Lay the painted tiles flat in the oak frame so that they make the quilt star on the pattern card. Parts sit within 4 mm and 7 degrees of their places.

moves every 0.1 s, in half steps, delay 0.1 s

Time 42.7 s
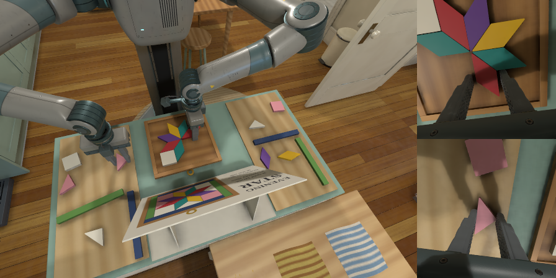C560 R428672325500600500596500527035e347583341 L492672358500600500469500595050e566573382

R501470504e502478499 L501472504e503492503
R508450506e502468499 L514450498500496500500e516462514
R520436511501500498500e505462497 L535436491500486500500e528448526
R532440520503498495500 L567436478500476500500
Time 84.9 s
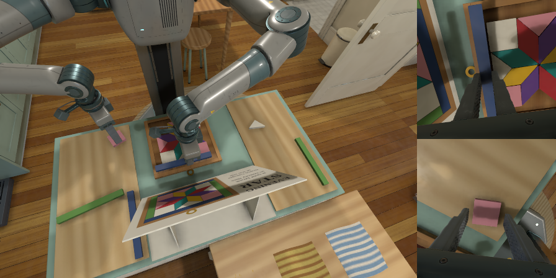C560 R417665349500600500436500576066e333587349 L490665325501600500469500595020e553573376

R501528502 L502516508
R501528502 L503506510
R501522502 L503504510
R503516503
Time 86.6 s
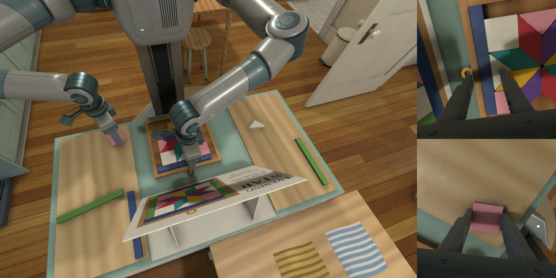C560 R417671349500600500435500576052e334590349 L490669326501600500469500595050e554576376

R530436513498508501500 L547448535500502500500
R548446516496512499500 L577462556500504500500
R561462519495516497500 L600474571501506502500
R570480523493518498500 L614488579501508502500e606482573
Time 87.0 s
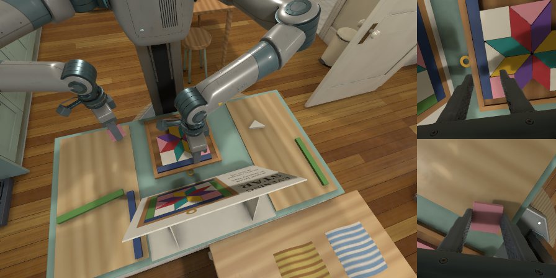C560 R420663350500600499437501578052e337585347 L494661329501600500469500595050e561570380

R573490524493520498500 L618494584501508502500
R575498524493518496500 L618498584500508500500
R573500524493520496500 L618502586502506499500
R572502522492518494500e586502465 L618502584502506499500e597496600
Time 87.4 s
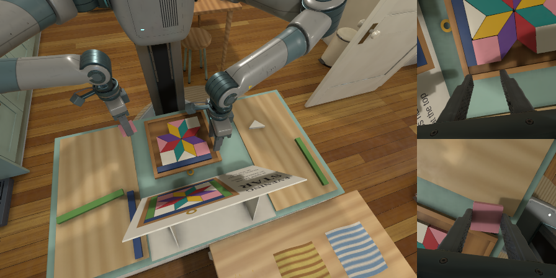C560 R432659353501600495446505584052e349584340 L515659342500600499474501597050e579567393

R572500522493520496500 L618502584502506499500e590494604
R572500522492518494500 L618500584502508499500e585498610
R573502524492520494500 L618504584502508499500e580500615
R573512524492520494500 L618512584502508499500
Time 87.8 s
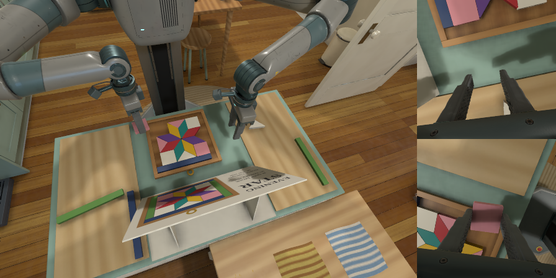C560 R444659356503599490456510589052e363585334 L534659355500600499478501597050e595567409

R572522522492520494500 L615522581
R561530519495516495500 L600530571499506498500
R547532514495512495500 L578534558
R528524511 L547526537
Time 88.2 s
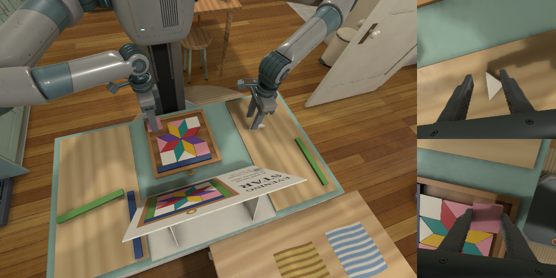C560 R456661360504599486466515593052e378588331 L553661367499600500481500598050e607569428

R512514505
hold
hold
hold
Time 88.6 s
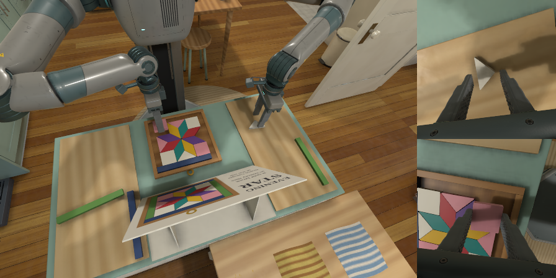C560 R460664361505599484469517594052e382591330 L559665372500600499482501598050e610572435

hold
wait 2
R496502501 L496500499
hold
R496502501 L496500499
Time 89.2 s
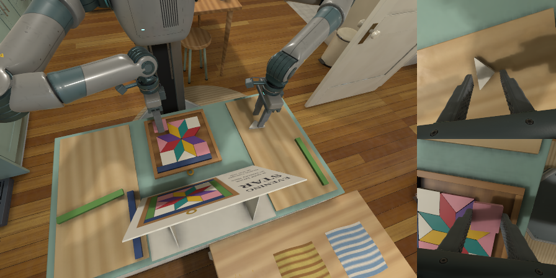C560 R459664361505599484469517594052e382591330 L559665372500600499482501598050e610572435

R496502501
hold
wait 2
R499516502501502502500 L498516501502502499500
R498528501 L498532501
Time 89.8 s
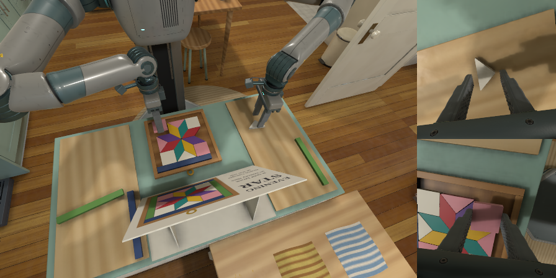C560 R459664360505599484469517594052e382591330 L559665371500600499482501598050e610572435

R502536499 L498540501e496512486
R503530497 L498538501e497510488
R504522499499500498500 L499526502
R502514501 L499516502
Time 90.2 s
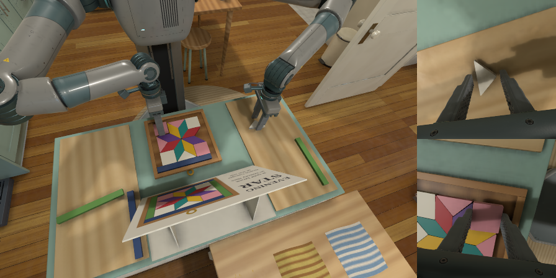C560 R460669360504599485470516594052e383595331 L559670371500600500483500599050e609574433

R501510502
hold
hold
R498504501500500500510 L498502501500500500460
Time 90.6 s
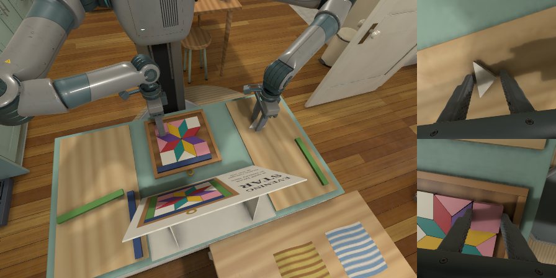C560 R460670360505599485470516594052e383596331 L559672371500600500483500599050e609574432

L498502501500500500460
L499500502500500500462
hold
R498498501 L499496502
R499480502507500502500 L496480501
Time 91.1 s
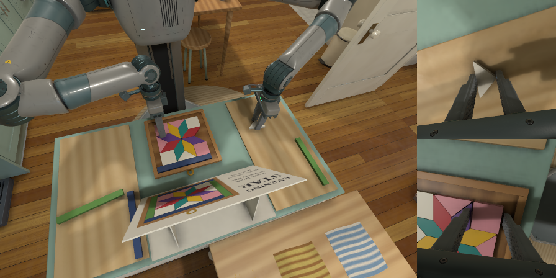C560 R460671360505599485470516594062e383596331 L559672371500600500483500599035e609574432

R497460503514500505500 L496460501500498500500
R489446490 L487442497499490502500
R479444475509498504500e463444500 L474436495499480502500
R469454454 L458444491499468504500
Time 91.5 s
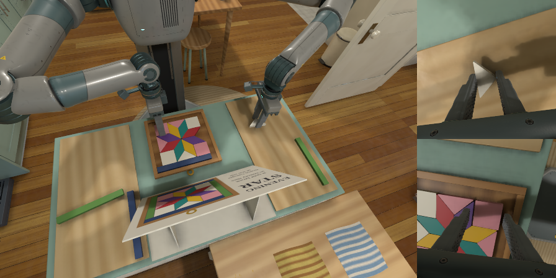C560 R460666360503599490470511595062e382592331 L558667371500600500482500598035e609572433

R461468438502496501500 L445462488499460504500e483476467
R456482429502496501500 L440480485500454506500e482480463
R455492425502496501500 L438492484500450506500e481488460
R453498426502496501500 L438498484500450508500
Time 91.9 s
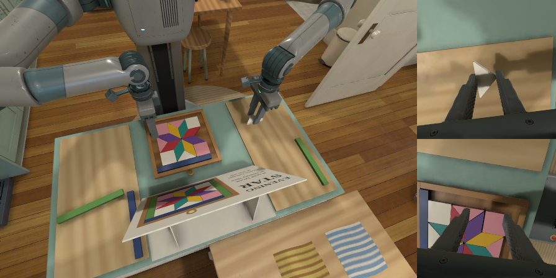C560 R455660353502600492468508594062e372586332 L552660370498600499466500594035e607568430

R456500427502494501500 L436500484500450508500
R454502428 L438500484500450508500
R456502427502494499500 L436500484502450508500
R453502426502496499500 L438500485502450508500
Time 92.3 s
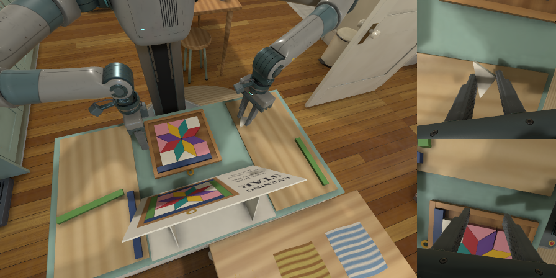C560 R447659339502600494465506593062e362585335 L541659367494600498438498579035e604568424

R455502425502494501500 L438500485502450508500
R455502425 L438502485502450508500e477496461
R456500427501496502500 L438502485502450508500
R456500427501496502500 L438502485503450510500
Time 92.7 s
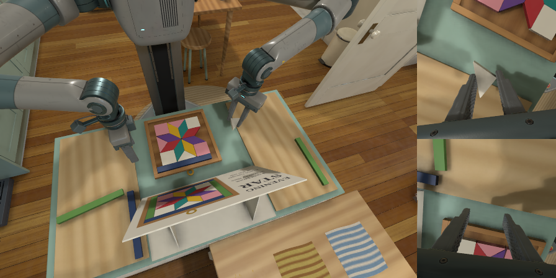C560 R441659329502600496463505593062e354585337 L533659364491600498421494561035e601569418

R454500428501494502500 L438500485503450510500
R456500427502494501500 L438500484505450509500
R456500427 L438500484505450509500
R455502425502496501500 L438500484505450509500
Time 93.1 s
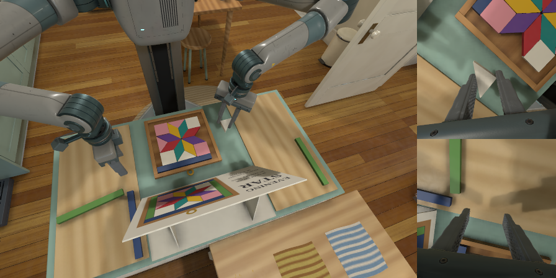C560 R432659315501600497460503591062e350584339 L521659361487599496406489533035e597569412

R455502425501496502500 L438502485505450509500e469500461
R456502427501494502500e498490501 L438502485505450509500
R456502427500494500500e500494500 L438504485507452511500
R456510427502494499500e507498496 L438510485507452511500
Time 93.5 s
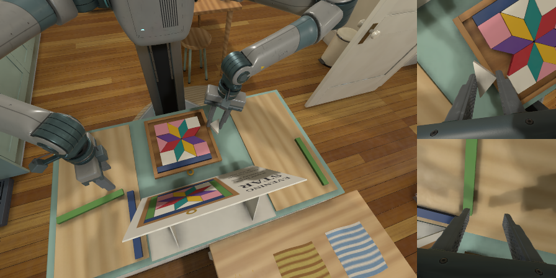C560 R425659303500600499457501590062e348584340 L511659359483598495402484506035e592569405

R458520428 L441522487507452511500
R463530439501496502500 L449530489506458509500
R471532452 L460532490504468507500
R482524472 L476522494501480504500
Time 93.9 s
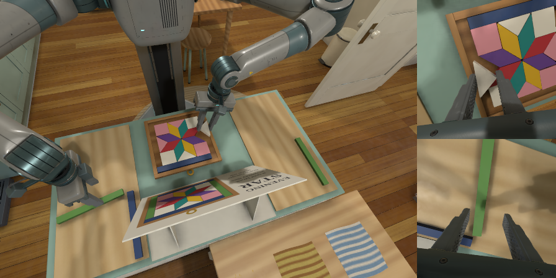C560 R418661291500600500455500589062e349585340 L502661356480598494404479479035e587571399

L487514499501490502500
hold
R501500502500500500500
R501500502
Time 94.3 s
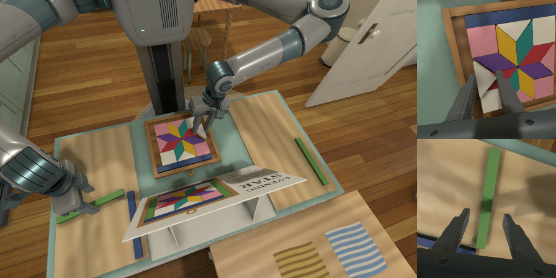C560 R416664288500600500454500589062e349586340 L498664355479597493407478471035e585574397

hold
hold
hold
hold
R503498503 L503500503
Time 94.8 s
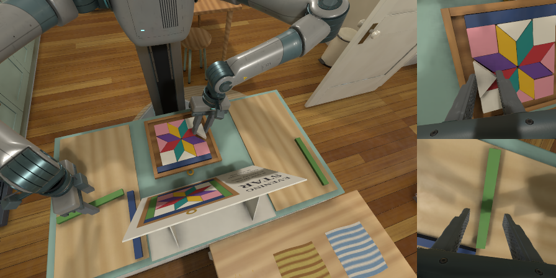C560 R416664288500600500454500589062e349586340 L498664355479597494407478471035e585574397

hold
L503502503
hold
L501502504
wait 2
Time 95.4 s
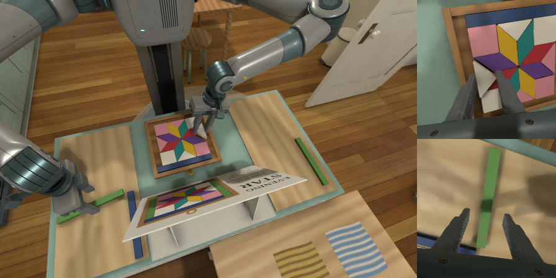C560 R416664288500600500454500589062e349586340 L499664355479597494407478471035e585574397

R502516501500498500472 L501514504
R502530501 L501528502500498500500
R502538501 L499534502
R501536502 L496532501
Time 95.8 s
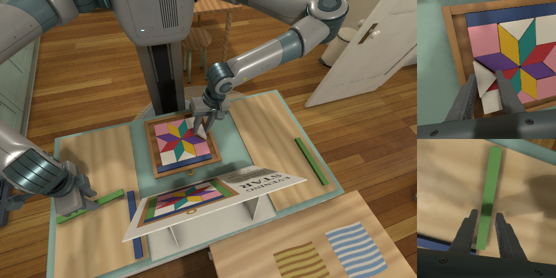C560 R416667288500600500453499588034e350587340 L499666356479598494407478470035e585575397

R501526502 L496522501
R501516504 L496516501
hold
hold
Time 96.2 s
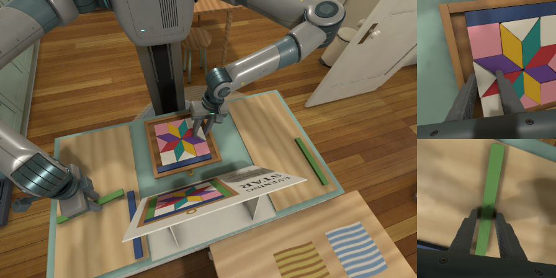C560 R416671287500600501453499588034e350589340 L498670355479598494407478470035e584578396

hold
hold
R501500502498500501466 L501502502500500500510
hold
hold
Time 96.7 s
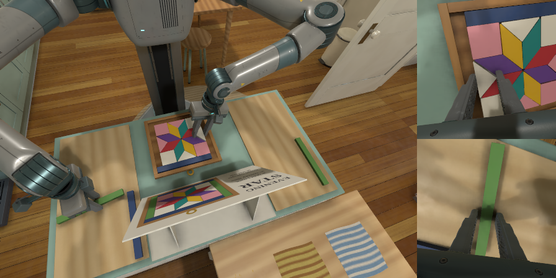C560 R416671288500600500453500588020e350589340 L498670355479598494407478470035e584578396

hold
R501490502 L503490503501500496500
R501470502 L505470505505500486500e476460481
R505450509500496500500 L519452503506500482500e477442483
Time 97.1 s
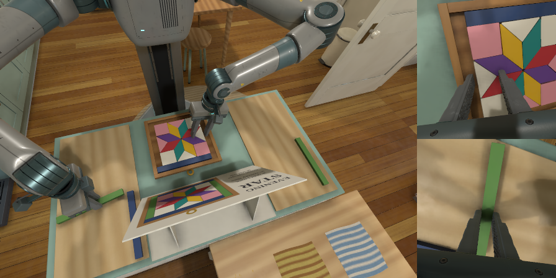C560 R416671288500600500453500588020e350589340 L498670355479598494407478470045e584578396

R511438524500486500500 L541442497504500484500
R522442542500474500500 L572448491503500489500
R535456561500464500500 L602460485
R544470571502456499500 L621476482501500496500
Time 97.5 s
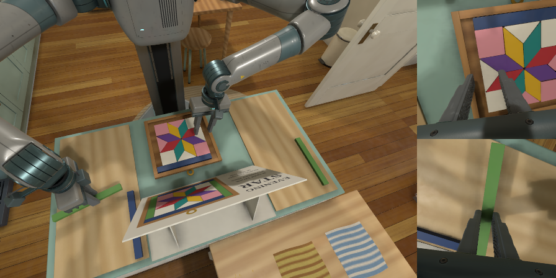C560 R417663290500600499448500586020e349585340 L503662355488599496406487469045e583569396

R545486577502452499500 L631488479501500496500e554494562
R544494579502450499500 L634498481501500496500e550494561
R544500579500450500500 L633500479500500494500
R544500579500450500500 L633500479502500493500
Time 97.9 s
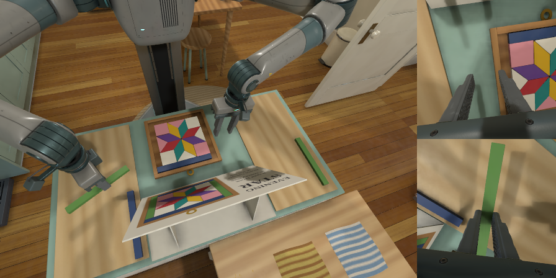C560 R425659301500600500428500570020e349584340 L523659351490599497405489469045e592568406

R544500579501452502500 L635500478
R544502579502452501500 L635502478503500495500
R543502577502452499500 L633502479501500496500
R543502577502450499500 L633502479500500494500e521506534
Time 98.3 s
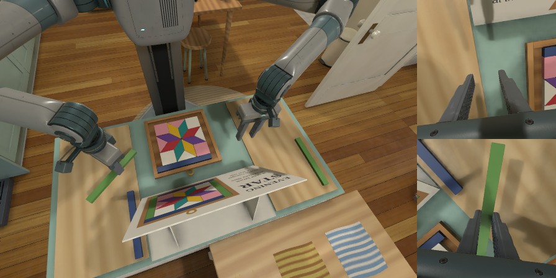C560 R432659314500600499412500548020e351584339 L544659347492600498405492469045e599569414

R543500577502450499500 L634500481500498494500e515500525
R542500580500450500500e538496486 L634500481500498494500
R542500580500450500500e541494485 L633500479500498494500
R544502579500450500500e543496484 L633500477500500494500
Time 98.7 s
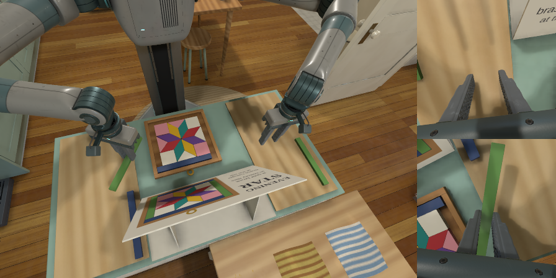C560 R439659326500600500402500522020e355584337 L566659343494600499405494469045e602570420

R544502579502452499500e545498484 L631502479500500494500
R542506578502452499500e552498484 L633506479500500494500
R542514578502452499500e552504484 L633516479500500494500
R538520573500454500500 L621526480500500494500
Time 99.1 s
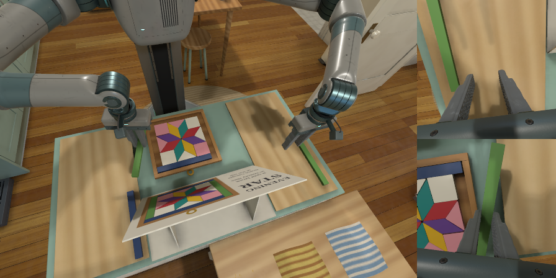C560 R446659338500600500400500495020e362583335 L587659339497600499405497469045e603571421

R533524560500462500500 L599532484
R522522542500474500500 L570528490501500496500
R511516526502484499500 L538520494
hold
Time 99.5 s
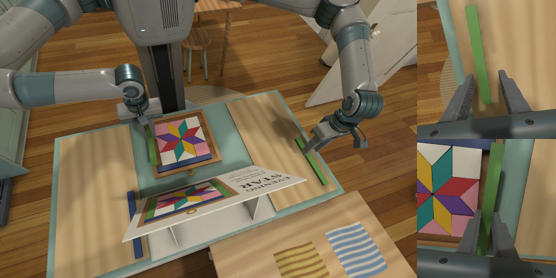C560 R452662347499600499404499474020e370585332 L604663336498600500405498469045e602576419

hold
hold
hold
hold
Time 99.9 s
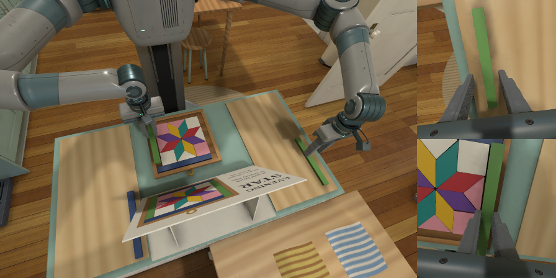C560 R453663349500600500405500469020e371586332 L607664335500600500405500469045e602577418

hold
R496502499 L494500502
L494498500
hold
hold
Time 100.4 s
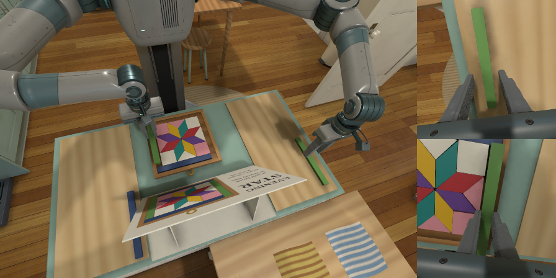C560 R453663349500600500405500469020e371586332 L607664335500600500405500469045e602577418

hold
hold
R499516502
R499530502498502499500
R497536503
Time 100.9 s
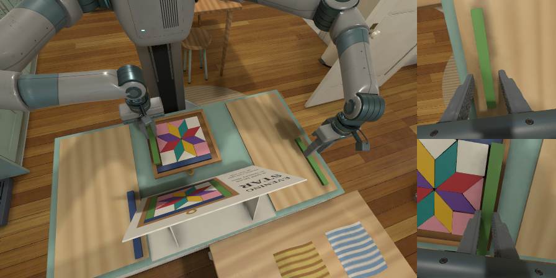C560 R453663349500600500405500469020e370586332 L607664335500600500405500469045e602577418

R498528501
R502516499500500500500
R506508498
R508506498
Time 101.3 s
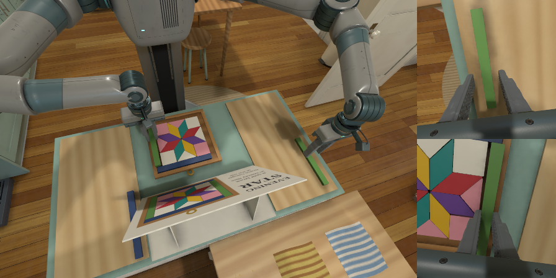C560 R453668349500600500405500470020e370590332 L607664335500600500405500469045e602577418

hold
R501506502
R499506502
hold
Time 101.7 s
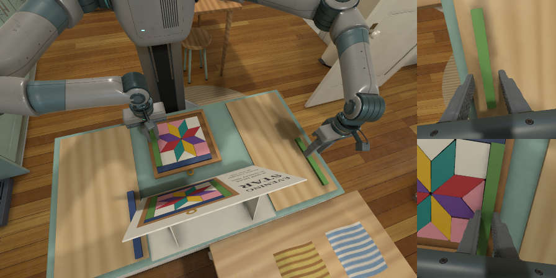C560 R454669349500600500405500470020e372590332 L607664335500600500405500469045e602577418

hold
hold
R498502501500500500514
hold
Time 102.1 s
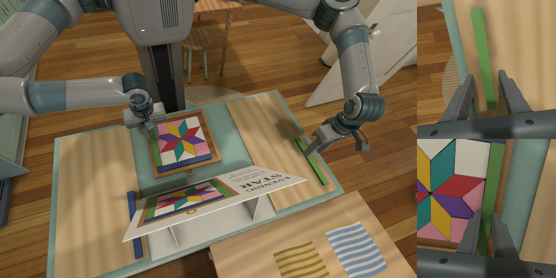C560 R454669349500600500405500470020e372590332 L607664335500600500405500469045e602577418

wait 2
R498498501
R498482501
R497462497
R494450477
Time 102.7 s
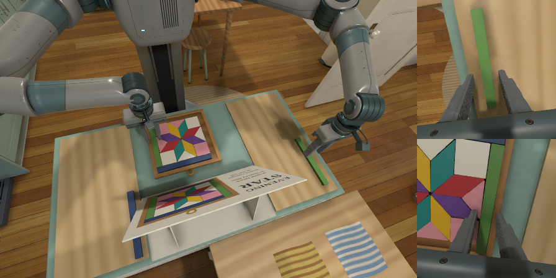C560 R454669348500600500405500470034e372590332 L607664335500600500405500469045e602577418

R489450451
R480460416
R475472391
R471486375e471480508
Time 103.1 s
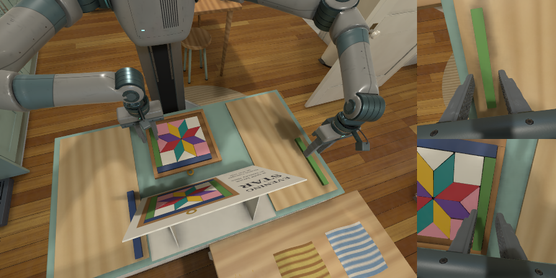C560 R453661342500600500405500470034e369585333 L607664335500600500405500469045e602577418

R471494369
R471498367
R469502368
R469512368498498499500
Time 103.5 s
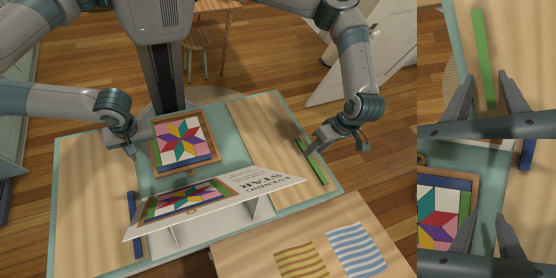C560 R448659322500600501405500470034e365583334 L607664335500600500405500469045e602576418

R470522371
R474532387
R481534412
R487526445
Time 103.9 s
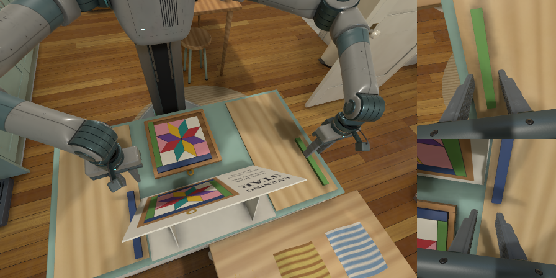C560 R443661301500600501405501469034e365584334 L607664335500600500405500469045e602576418

hold
hold
hold
hold
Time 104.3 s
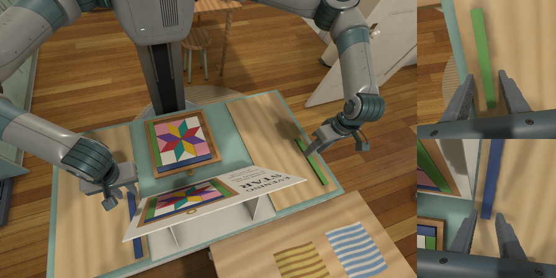C560 R442664294500600500405500469034e366586333 L607664335500600500405500469045e602576418

hold
L498516501500500500489
L498530501
L499540502
